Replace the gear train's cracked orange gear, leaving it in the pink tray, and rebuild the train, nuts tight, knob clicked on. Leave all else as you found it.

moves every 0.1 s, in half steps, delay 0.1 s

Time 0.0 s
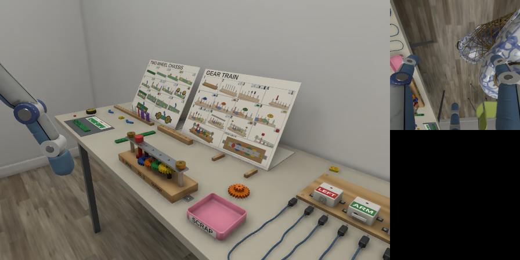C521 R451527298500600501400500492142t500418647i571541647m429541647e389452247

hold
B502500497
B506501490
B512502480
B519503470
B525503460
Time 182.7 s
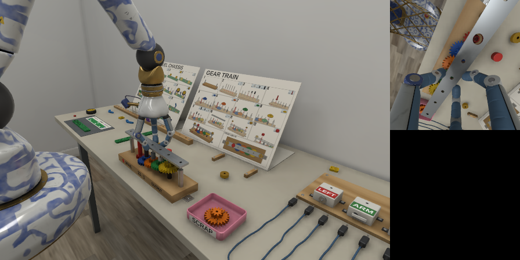C521 R473578420500600500575500566032t500472647i517513644m482513644e435454381

R499510497
R500510500
R500508500
R500508500
R500510500
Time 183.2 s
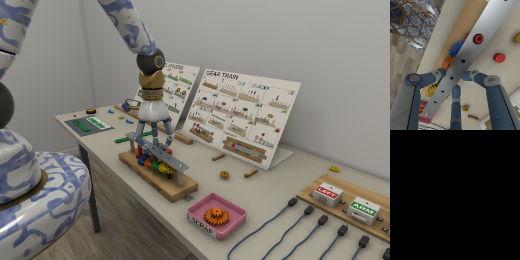C521 R473580420500600500575500566032t500472647i517513644m483513644e437455382

R500510500
R500506500
hold
hold
Rt500508497i497495499m502496499
Rt500504498i502498500m497498500
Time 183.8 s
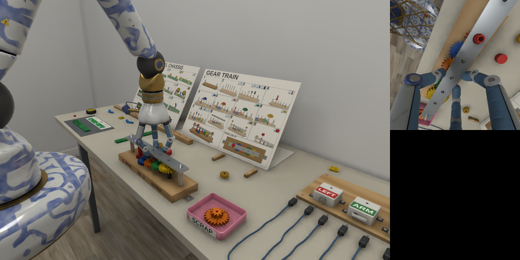C521 R473582420500600500575500566032t500472647i517513644m483514644e438456383

Rt500499500i508501502m492501502
R500498500t500497500i509502502m491502502
Ri509501502m491501502
R500496500t500498500i507501501m494501502
R500482500i503500500m498500501
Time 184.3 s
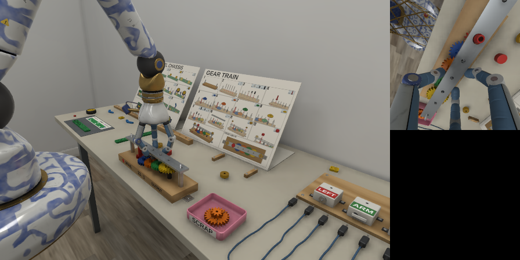C521 R473582420500600500575500566045t500469647i525515646m474515646e438456383

R503468499500498500500i500500499m501500500
R515466498500484500500i499500500
R535474495500466500500t500501500i499500500
R564484494500446500500
R588492492500432500500
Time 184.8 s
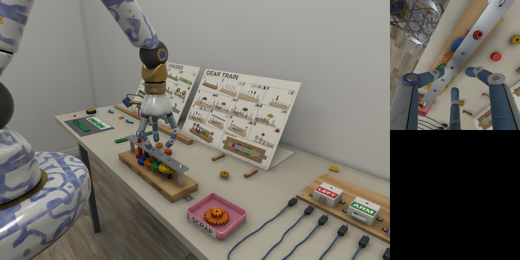C521 R476575419500600500566500575047t500468647i527516646m473516647e437454379

R601498490500424500500
R605500488500418500500
R608502487500416500500
R608506487501418498500
R600520487501418498500
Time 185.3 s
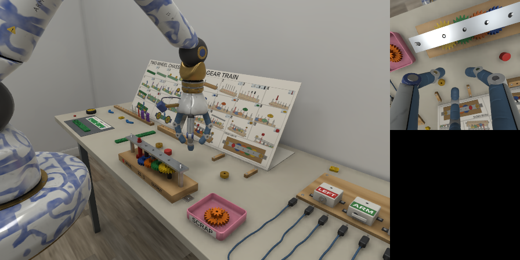C521 R503574416499600500500500600046t500469647i527516646m473516647e454462376

R589540490501418498500
R567564493501422498500
R544578496501428498500
R522566499501444498500
R504548500501462498500
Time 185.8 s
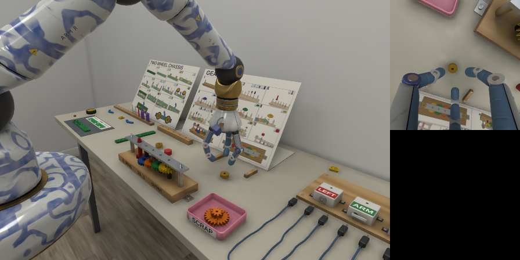C521 R524587414499600499432500574046t500469647i527515646m473516647e472479373

R499526502501480498500
R499508502501494498500
hold
hold
R500514500t500505500i496498500m504497500
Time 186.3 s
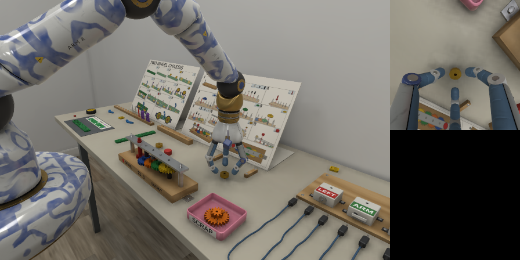C521 R525593414500600500420500560046t500469647i527515646m473516647e475483373

R499528502
R499526502t500501500i499499500m501499500
R500516500t500503499i495497499m505497498
R500508500t500501500i498499500m501500500
Rt500503499i497498499m504498499
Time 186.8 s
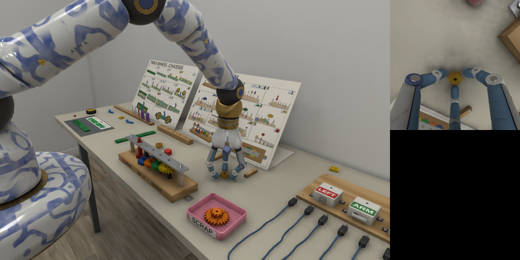C521 R525598414500600500420500561039t500473646i524514646m476513647e477485374

Rt500499501i501500501m499501501
hold
Rt500501501i499500501m501499501
Rt500505500i495498500m504498500
Rt500506500i495497500m505497500
Rt500506500i495497500m505497500
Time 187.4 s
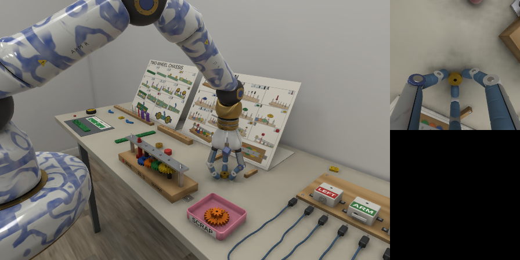C521 R525599414500600500420500561030t500477647i520512647m480511647e477485374

Rt500506500i495497500m505497500
Rt500503498i496498498m503498498
Rt500506496i491495495m508496495
Rt500510495i487492492m513493493
R500496500t500511495i486492492m513493493
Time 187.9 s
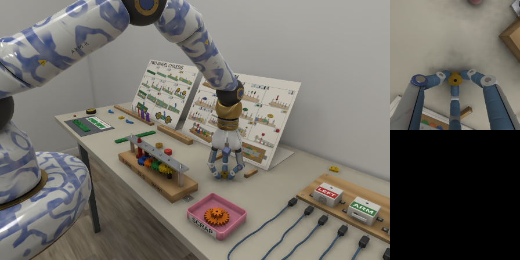C521 R525599414500600500420500561023t500481646i517510647m484509646e477485374

R500480500500496500500t500510496i487492493
R500462500500488500500
R497438498500470500500m512494494
R490418494500452500500
R478412487502442501500
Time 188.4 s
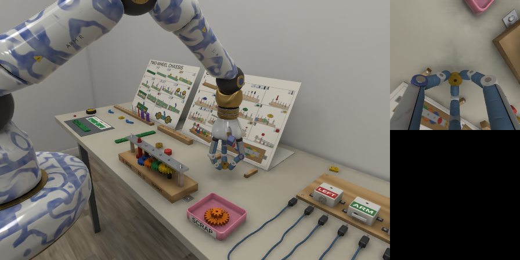C521 R525589414500600500412500547022t500481646i517510646m484509646e475481372

R464420479502438501500
R444444469499436502500
R427470462499438502500
R417488456499438502500
R413494451501434503500
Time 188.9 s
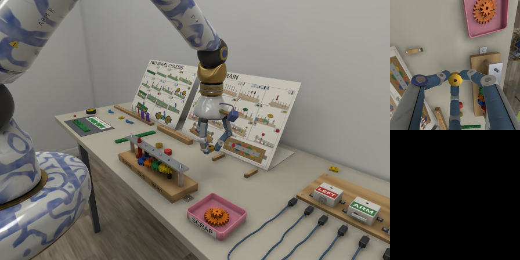C521 R511573406501600500400501490022t500482646i517510646m484509646e464467360

R415498455501436503500
R424500460499444502500
R441504470499458502500
R461506479501472503500e485492477
R481504489501486503500e499500483
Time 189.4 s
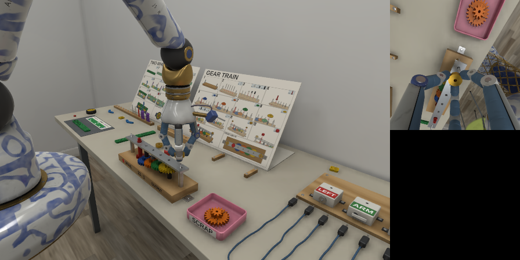C521 R491574396501600500417501444022t500482646i517510646m484509646e451457352

hold
hold
hold
hold
R504500498
R508500495
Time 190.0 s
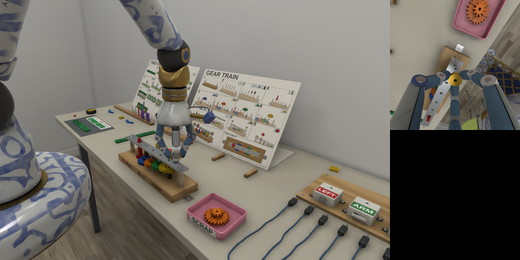C521 R490574395500600500419500441022t500482646i517510646m484509646e451457349

R509500496
R509500496
R509502496
R509502496i487491493m512495495e511506490
R506504497e513508487
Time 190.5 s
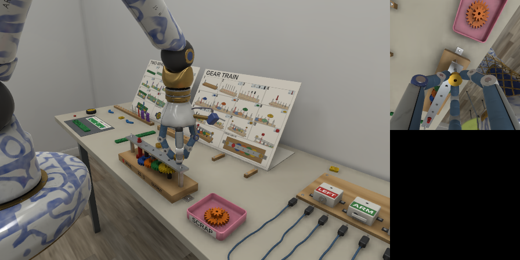C521 R492574394500600500419500441022t500482646i517510646m484509646e452458349

R504506498e512508488
R503508499
R500508500
R500508500
R500510500
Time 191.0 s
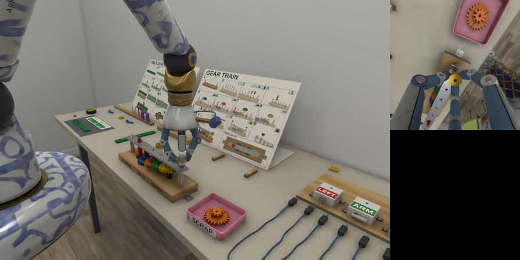C521 R493576393500600500419500441022t500481646i517509646m484509646e455459346

R500510500
R500508500
R501506498
hold
R500500500
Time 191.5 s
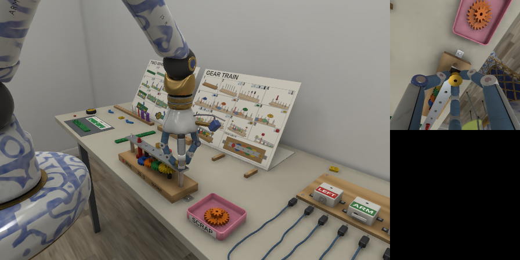C521 R493578393500600500419500441022t500482646i517509646m484509646e457460347

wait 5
R501500498500506500500
R501500498500546500500
R501502498500588500500
R501502498498606499500
R500500500498610499500
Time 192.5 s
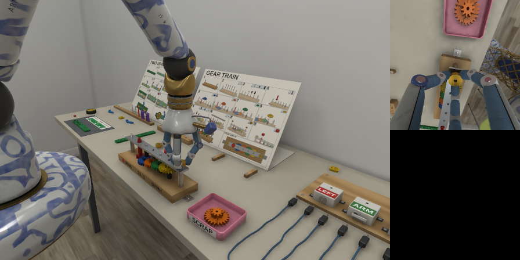C521 R493578393500600500404500471022t500482646i517509646m484510646e455459350

R500500500499612502500
R501502498499610502500
R501502498500610500500
R498502499498610499500
R498502499498610499500
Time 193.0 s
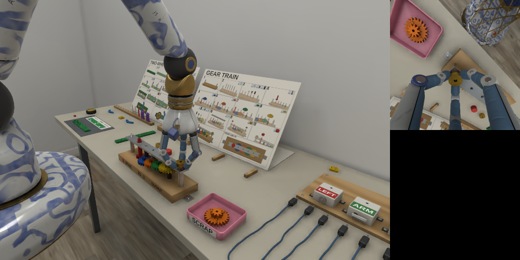C521 R493578393500600500427500568022t500482646i517509646m485510646e451457358

R500502500500610500500i486493493m511493494
R500502500500610500500
R500502500499610502500
R500502500499610502500
R500502500500610500500
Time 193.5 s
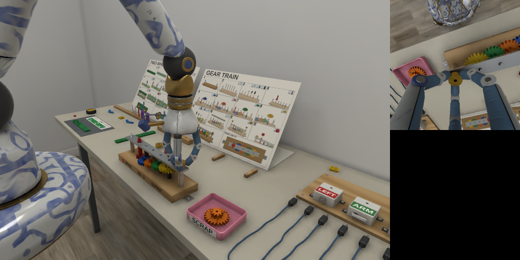C521 R493578393500600500522500598022t500482646i517509646m484509646e447455364

R499502502498610499500
R499502502498610499500
R499502502500610500500
R500502500500610500500
R502502501500610500500
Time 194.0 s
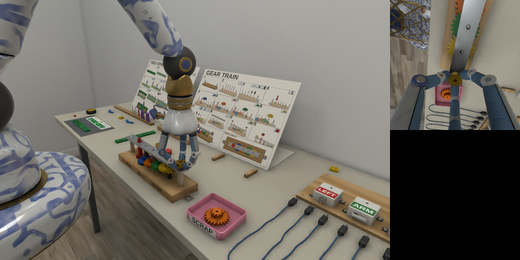C521 R493578393500600500592500540022t500481646i517509646m484509646e444455371

R502502501498610499500
R502502501498610499500
R502502501498610499500
R502502501500610500500
R502502501500610500500
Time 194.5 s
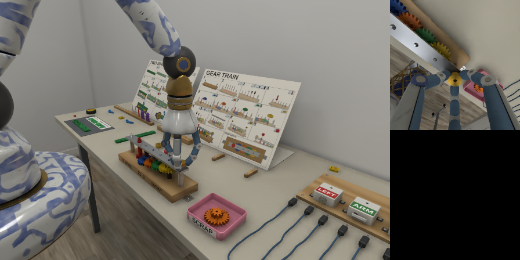C521 R493578393500600500574500433022t500481646i516509646m484509646e442456377

R503502499498608499500e492502518
R503502499498610499500
R503502499498610499500
R503500499498610499500
R501500498498610499500
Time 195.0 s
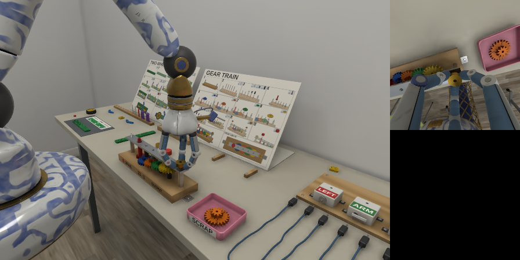C521 R493578393499600500479500402022t500481646i516509646m483508646e439457383

R501502498498610499500t500510495i488492494m513495494
R501502498498610499500
R501500498498602499500
R501500498498564499500
hold
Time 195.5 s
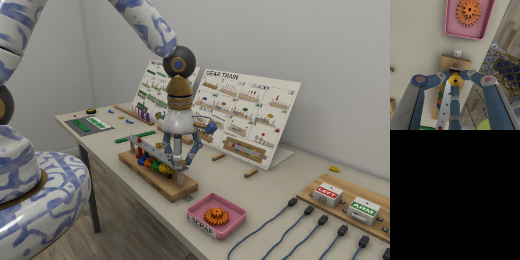C521 R493578393500600500406500466022t500482646i516510646m484509646e435459391

R502500497500504500500
R501500498500500500500
Rt500507497i490494495m510495496
Rt500502499i496498499m503498499
R501498498500494500500t500499500i501500500m499500500
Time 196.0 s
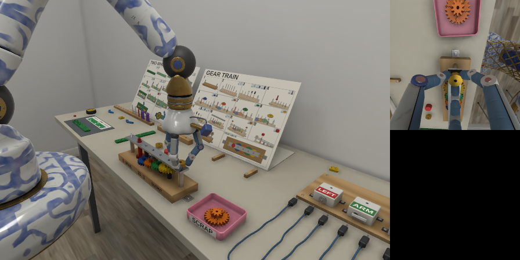C521 R493578393500600500403500477022t500482646i517510646m484510646e435459392

R501498498500480500500t500499500i501500500m499501500
R501498498500464500500t500498500i502501500m499501500
R499498497500434500500t500498500i502501500m499501500
R498498499500406500500t500498500i502501500m499502499
R500500500499396502500
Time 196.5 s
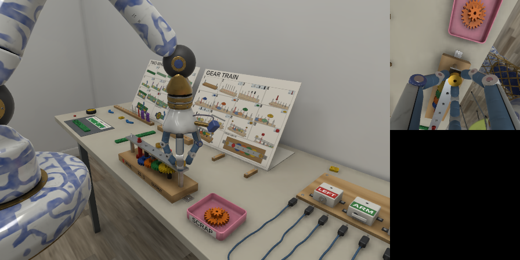C521 R493578393500600500414500449028t500479646i519511647m480511647e436458389

R500500500499394502500t500498500i501501500
R500500500502392501500
R500500500502392501500i501500500
R500500500502392501500i501500500m499500501
R500498500502392501500t500499501
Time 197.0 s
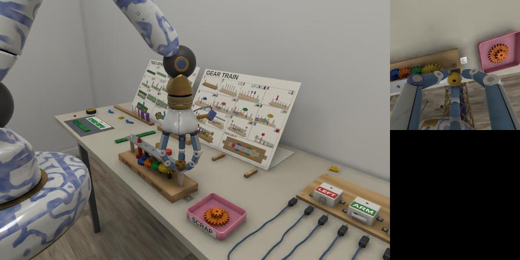C521 R493578393500600500507500400032t500477646i521512647m480512646e439456382

R500498500502394501500
R500500500500394500500t500499500
R500500500500392500500
R500500500502392501500
R500500500501394503500
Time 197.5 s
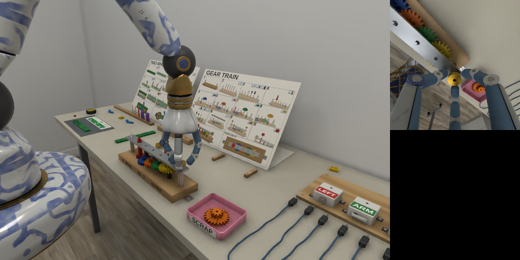C521 R493578393500600500589500454033t500475646i521512647m479512647e442455376

R500498500499394502500
R500498500500392500500
R500500500502392501500
R500500500502394501500
R500500500502394501500
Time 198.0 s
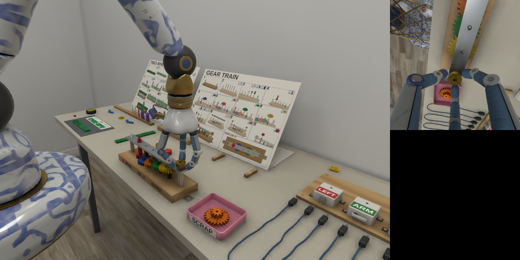C521 R493578393500600500586500552033t500475646i521512647m479512647e444455370

R498500499500392500500
R500500500500392500500
R499500502502392501500
R500500500502394501500
R500498500500394500500
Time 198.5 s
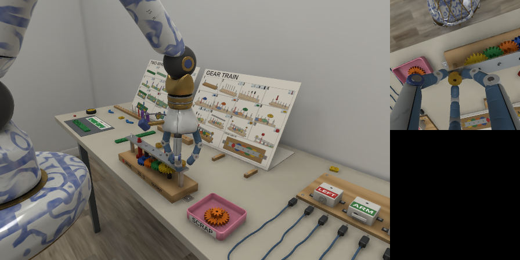C521 R493578393500600500501500600033t500475646i521512647m479512647e447455364

R500498500500392500500
R500500500500392500500
R500500500502394501500
R500500500502394501500
R500498500501392498500
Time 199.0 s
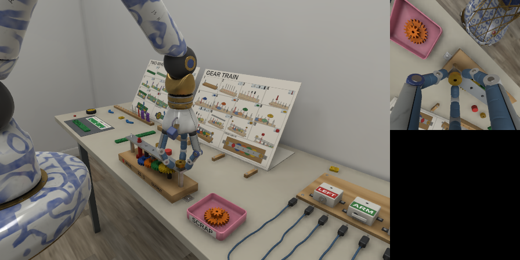C521 R493578393499600500415499553033t500475646i521512647m479512647e450456358

R500498500501392498500
R500500500502392501500
R500500500502394501500
R500500500501402498500
R500500500501438498500
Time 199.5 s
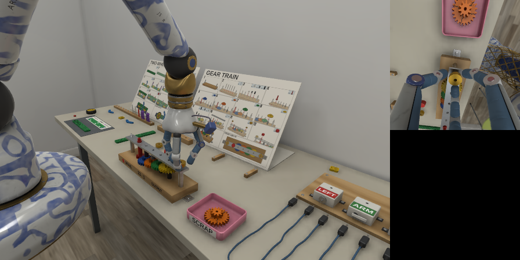C521 R493578393500600500410500456033t500475646i521512647m479512647e454458351

R500500500500478500500
hold
hold
Rt500504500i495497500m505497500
hold
Rt500504501i495497500m505497500
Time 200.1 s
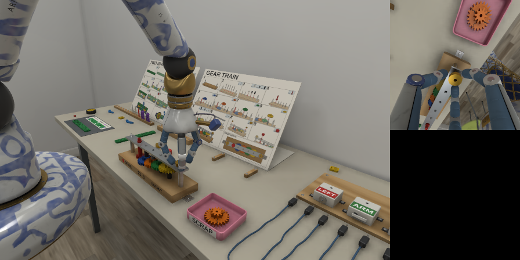C521 R493578393500600500420500440031t500476646i520512647m480512647e455459349

Rt500504500i499500499m502499499
Ri498499499m502499499
Rt500504498i493496497m507496497
Rt500507496i487493494m512493494
Rt500510495i484491492m516491492
R500498500500524500500
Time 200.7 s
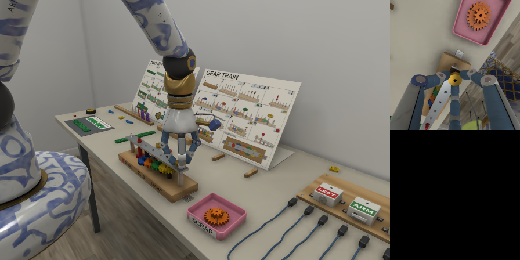C521 R493578393500600500420500440022t500481646i517509647m483510647e455459349

R500498500500570500500t500509496
R500498500500600500500i485493493
R500498500500608500500m514491493
R500498500499610502500
R500498500497610501500
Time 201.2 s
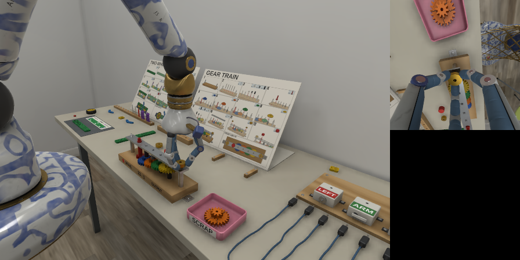C521 R493578393500600500400500501022t500482646i517508647m484510647e452457354

R500500500498610499500
R500500500498610499500
R500498500500610500500i484494492
R500500500500610500500
R500500500500610500500
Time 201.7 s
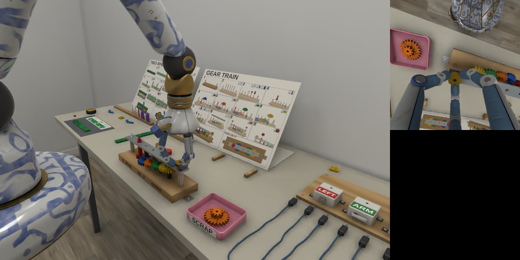C521 R493578393500600500461500592022t500482646i517509647m484510647e449456361

R502498501497610501500
R501500498497610501500
R501500498500610500500
R501498498500610500500
R501500498498610499500
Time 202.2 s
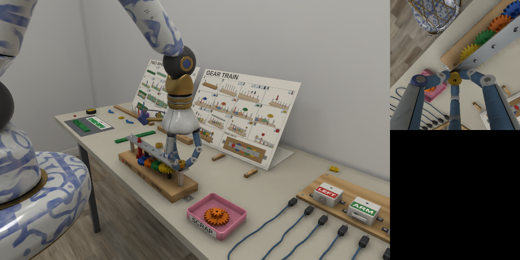C521 R493578393500600500560500580022t500481646i517509647m484509647e446455367

R501500498498610499500
R501500498500610500500
R501500498500610500500
R501500498498610499500
R501500498498608499500i484495493m513491493
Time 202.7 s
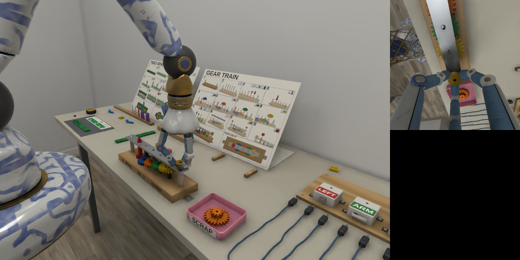C521 R493578393500600500599500489022t500481646i517508647m484509647e443455373

R499498497500610500500
R498498499500610500500
R500500500498610499500
R500500500498610499500
R498500499500610500500
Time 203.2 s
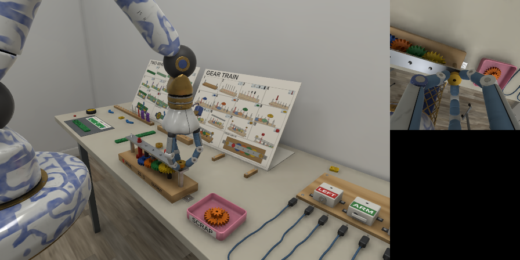C521 R493578393500600500540500408022t500481646i516509646m483509647e440456379

R499500497500610500500
R500498500498608499500e491504520
R500498500498610499500
R500500500498610499500
R500500500498610499500
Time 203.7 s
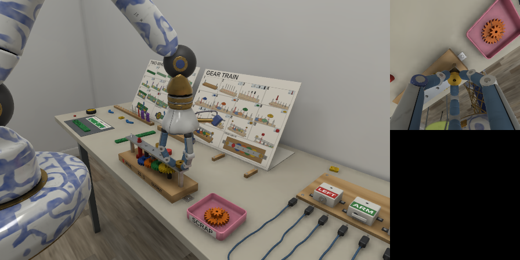C521 R493578393500600500441500419022t500481646i516509646m483508647e437457385

R500498500498610499500m515492492
R500498500500584500500
R502498501501540498500e492506518
hold
Rt500508497i487494494m514492493
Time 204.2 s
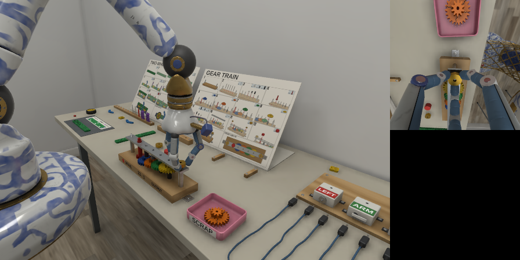C521 R493578393500600501403500476022t500482646i516510647m483509647e434459393

Rt500509496i485493492m515492491
Rt500504498i492496496m508496496
R500498500t500500499i499500500m500499500
R500496500500490500500t500499500i501500500m499500500
R500496500500476500500t500498500i501501500m499500500
R500496500499450502500t500498500i501501499m499501499
R500498500499418502500t500497500i502501500m498501500
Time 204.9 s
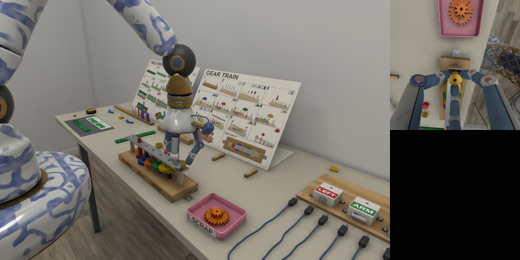C521 R493578393500600500405500468026t500480646i518511647m481510647e434459392

R500500500500398500500t500497500i503502500m498502500
R500500500502392501500t500498500i503502500m497502500
R498500499502394501500i502501500m498501500
R500500500502394501500m499501500
R500500500500392500500
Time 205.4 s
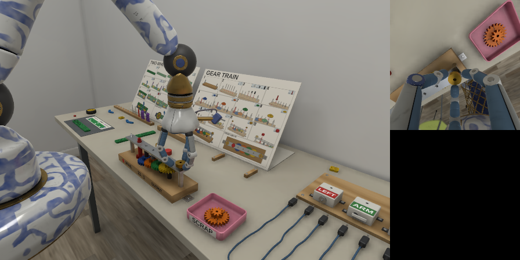C521 R493578393500600500467500406033t500476646i521513647m478512647e437457385

R500500500500392500500m501500500
R500500500502392501500
R501500498502392501500
R500500500502394501500
R500500500502394501500
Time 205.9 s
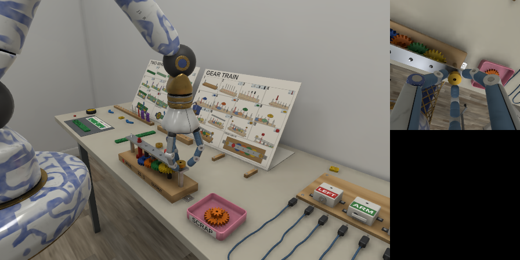C521 R493578393500600500564500423033t500476646i521512647m479512647e440455378

R500498500500392500500
R500498500500392500500
R498500499501394503500
R500502500501394503500
R500500500500392500500
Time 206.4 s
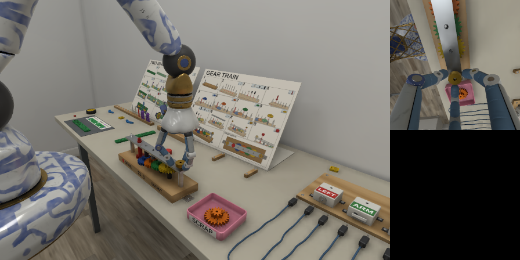C521 R493578393500600500599500513033t500476646i521512647m479512647e443455373

R500500500500392500500
R500500500502392501500
R500500500502392501500
R500500500500392500500
R500500500500394500500
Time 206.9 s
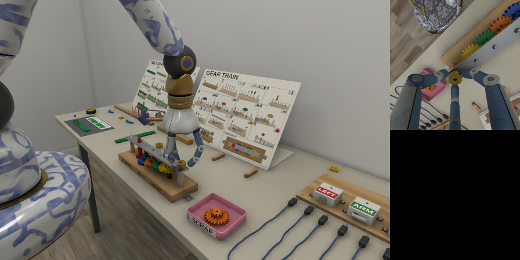C521 R493578393500600500540500592033t500476646i521512647m479512647e446455367

R500500500502394501500
R500498500502394501500
R500498500500392500500
R500500500500392500500
R500500500502392501500
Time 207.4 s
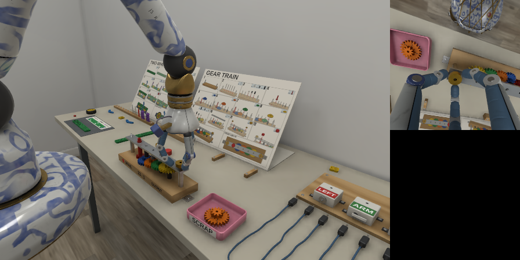C521 R493578393500600500443500582033t500476646i521512647m479512647e449455361

R500500500503394499500
R500500500501394498500
R500500500500394500500
R500500500500392500500
R500500500502392501500
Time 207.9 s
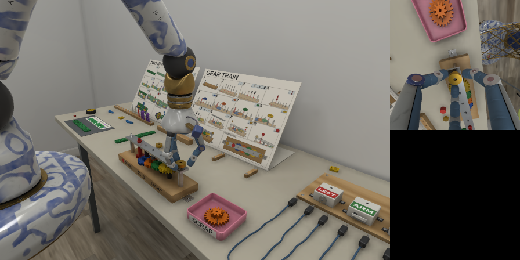C521 R493578393500600500400500495033t500476646i521512647m479512647e452457355

R500500500502418501500e515512467
R500500500501462498500
R500500500501490498500
hold
hold
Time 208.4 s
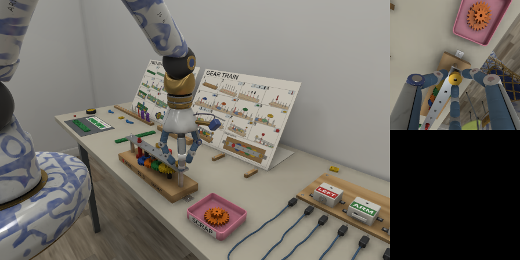C521 R493578393500600500420500440033t500476646i521512647m479512647e455459349

Rt500504501i495497500m505497500
hold
Rt500505500i495497499m505497499
Rt500501499i498499499m502499499
Rt500504498i494496497m507496497
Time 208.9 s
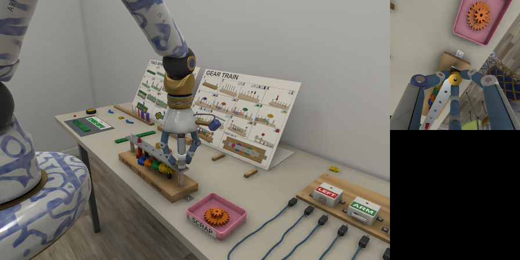C521 R493578393500600500420500440024t500481646i517510647m483510647e455459349

Rt500507497i490494495m511494495
Rt500509496i487493493m513493493
Rt500509496m513493493
R500498500500526500500i488493494
R500498500499570502500
R500498500499600502500
R500498500500608500500t500509496i486493493m513493493
R500498500498610499500
